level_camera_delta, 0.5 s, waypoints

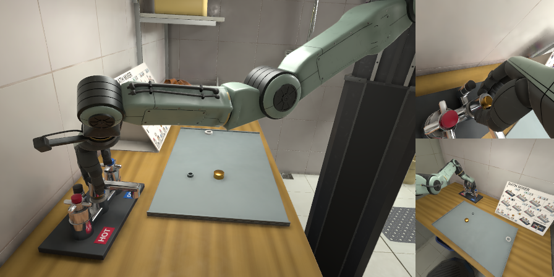R -248 359 511, 3 100 3, -55 -1 83, 25, tips 18 33 148, 31 77 150, 9 77 150, -14 51 67. Base. Camera 456, 2 41 91, 100 -5 0

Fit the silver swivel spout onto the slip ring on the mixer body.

R501519501500500499485t505542483i497478492m498479490r500500500 B500500500
